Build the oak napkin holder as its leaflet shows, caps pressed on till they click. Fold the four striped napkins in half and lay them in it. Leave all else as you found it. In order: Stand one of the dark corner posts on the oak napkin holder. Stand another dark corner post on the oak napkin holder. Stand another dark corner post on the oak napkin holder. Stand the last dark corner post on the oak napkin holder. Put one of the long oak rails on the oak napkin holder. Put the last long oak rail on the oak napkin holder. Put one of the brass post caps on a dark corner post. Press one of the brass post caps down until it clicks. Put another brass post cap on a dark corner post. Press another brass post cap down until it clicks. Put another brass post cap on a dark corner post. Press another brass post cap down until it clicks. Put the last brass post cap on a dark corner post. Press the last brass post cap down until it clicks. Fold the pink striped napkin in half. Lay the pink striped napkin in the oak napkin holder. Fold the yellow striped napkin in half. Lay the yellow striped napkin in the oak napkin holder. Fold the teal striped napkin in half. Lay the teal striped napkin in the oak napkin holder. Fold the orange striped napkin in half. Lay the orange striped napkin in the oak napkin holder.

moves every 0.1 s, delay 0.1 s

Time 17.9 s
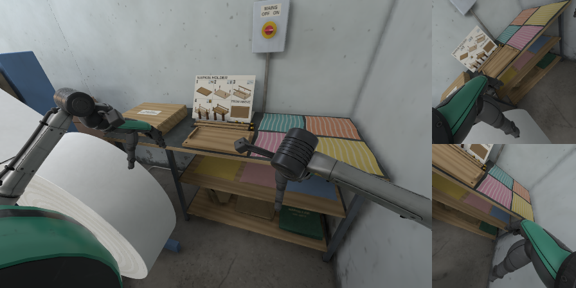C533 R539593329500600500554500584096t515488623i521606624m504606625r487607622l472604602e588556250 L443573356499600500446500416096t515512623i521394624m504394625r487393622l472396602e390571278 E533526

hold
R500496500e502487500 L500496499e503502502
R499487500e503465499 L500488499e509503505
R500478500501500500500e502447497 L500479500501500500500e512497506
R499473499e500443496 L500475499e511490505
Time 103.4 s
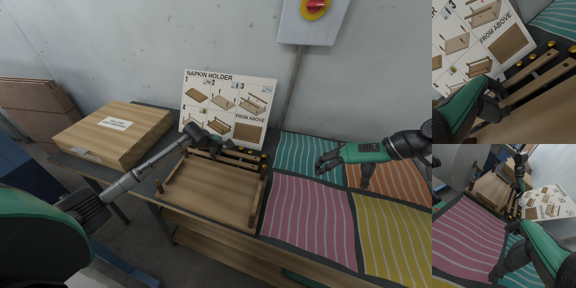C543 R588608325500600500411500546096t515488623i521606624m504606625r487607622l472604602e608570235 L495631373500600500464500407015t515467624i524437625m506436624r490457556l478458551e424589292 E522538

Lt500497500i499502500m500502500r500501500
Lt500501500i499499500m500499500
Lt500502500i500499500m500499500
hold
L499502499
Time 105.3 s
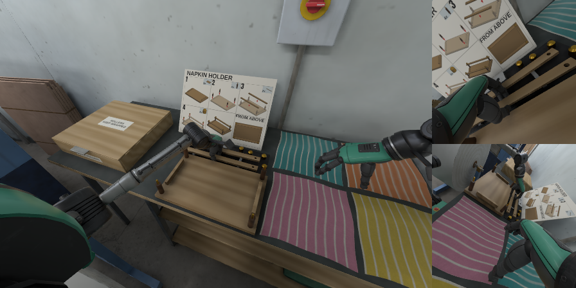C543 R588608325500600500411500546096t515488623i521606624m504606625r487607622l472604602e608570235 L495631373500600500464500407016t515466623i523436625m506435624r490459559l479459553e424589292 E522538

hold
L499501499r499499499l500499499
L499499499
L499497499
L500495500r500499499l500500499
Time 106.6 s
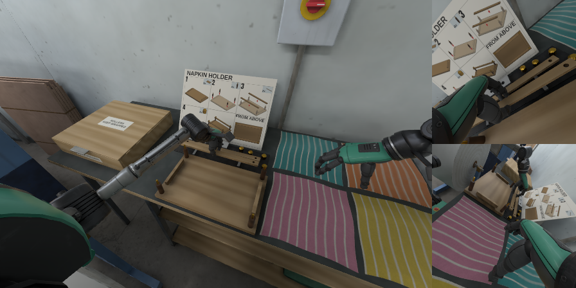C543 R588608325500600500411500546096t515488623i521606624m504606625r487607622l472604602e609570235 L495623373500600500464500407016t515466623i523436626m506435625r490457556l478458551e424587294 E522538

L500496500
L500498500
hold
hold
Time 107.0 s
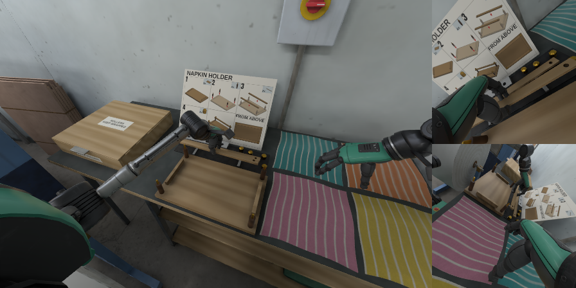C543 R588608325500600500411500546096t515488623i521606624m504606625r487607622l472604602e609570235 L495621373500600500464500407016t515466623i523436626m506435625r490457556l478458551e423587294 E522538

R500498500 L500498500
R500492500e495499501 L500491500e502494499
R500483500e490494502 L500482500e506488496
R500475499e487488502 L500475500e508484493
R500475499e488485502 L500476499e509483493
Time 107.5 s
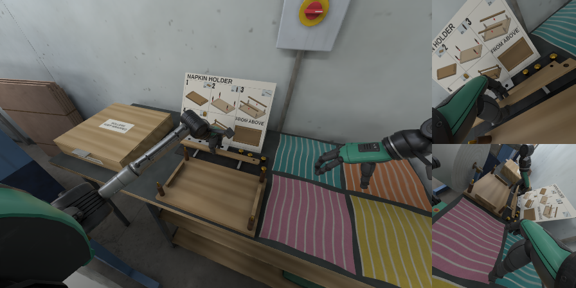C542 R588607326500600500411500546096t515488623i521606624m504606625r487607622l472604602e607573236 L495620374500600500464500407016t515466623i523436626m506435625r490457556l478458551e425589295 E522538

R500479499e489485502 L500479499e509484493
R500486500e489486501 L500486500e509486492
Re491494501 Le507494493
R500500500
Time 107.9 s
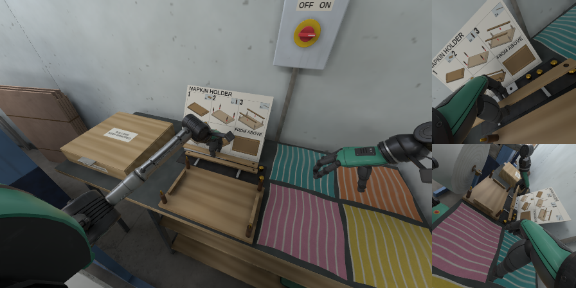C541 R589609329500600500411500546096t515488623i521606624m504606625r487607622l472604602e604577240 L497622377500600500464500407016t515466623i523436626m506435625r490457556l478458551e430592295 E522538

hold
hold
hold
L499498495
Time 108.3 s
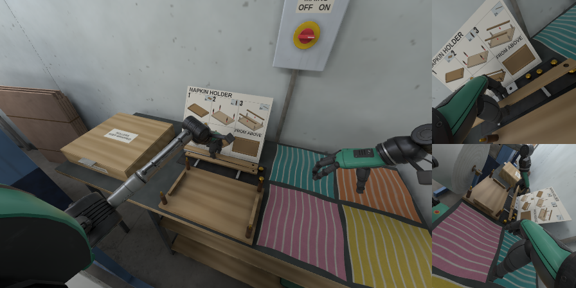C541 R589609329500600500411500546096t515488623i521606624m504606625r487607622l472604602e602577240 L497623377500600500464500407016t515466623i523436626m506435625r490457556l478458551e431592294 E522538

L498499489
L496499483
L495499478
L495499472
